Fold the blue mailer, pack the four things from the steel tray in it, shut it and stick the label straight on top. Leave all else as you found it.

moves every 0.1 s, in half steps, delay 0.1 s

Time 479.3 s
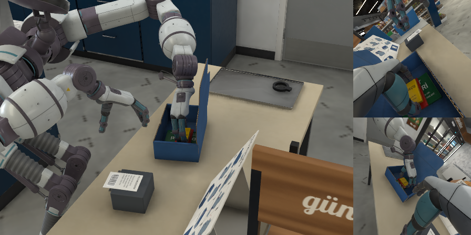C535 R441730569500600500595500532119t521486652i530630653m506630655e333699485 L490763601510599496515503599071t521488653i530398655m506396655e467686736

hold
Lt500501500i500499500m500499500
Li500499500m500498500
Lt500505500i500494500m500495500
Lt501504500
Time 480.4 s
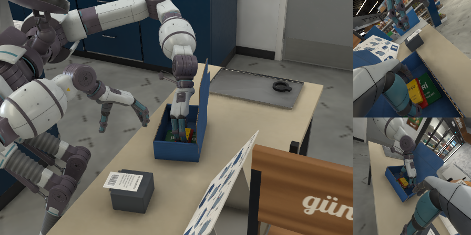C535 R441730569500600500595500532119t521486652i530630653m506630655e333699485 L490764601510599496515503599082t521494653i530391655m506391654e467686737

L494410504e488454510
L494382516500498500500e482438520
L496392532500494500500e476442536
L504422562500488500500e470458562
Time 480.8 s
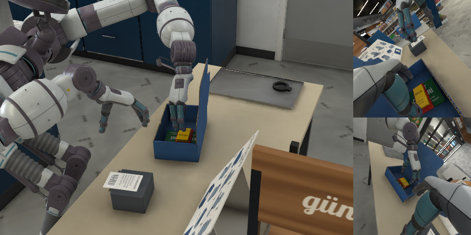C535 R441730569500600500595500532119t521486652i530630653m506630655e333699485 L489747603510599496514503599087t521496653i530388655m506388654e465679739

L513454590500482500500e462470584
L519478610500476502500e457478596
L519494616500476502500e453490600
L517498614500476502500e451496596
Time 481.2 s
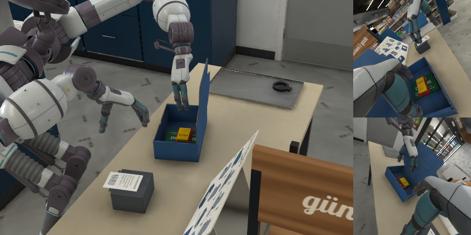C535 R441730569500600500595500532119t521486652i530630653m506630655e333700485 L492738622511599497500503600088t521496653i530388655m506388654e458672754

L517502612502476500500e449498590
L519500612502476500500e445498588
L521500614502474500500e442502584
L525500614500472502500
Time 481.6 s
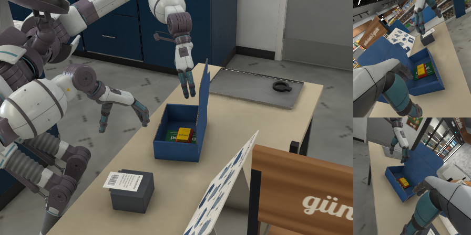C535 R441730569500600500595500532119t521486652i530630653m506630655e333699485 L496738645511599498484503599088t521496653i530388655m506388654e447671774

L531500608500470502500e450536574
L545500590502466502500
L556502570502462502500
L566498550500460500500
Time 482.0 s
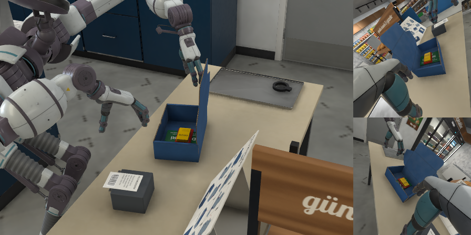C535 R440730570500600500595500532119t521486652i530630653m506630655e333699485 L503738665510600500462503592088t521496653i530388655m506388654e437677789

L570500536500458500500
L572500530500458500500e508484486
L574500530500460500500
L574498530500460500500e514502486
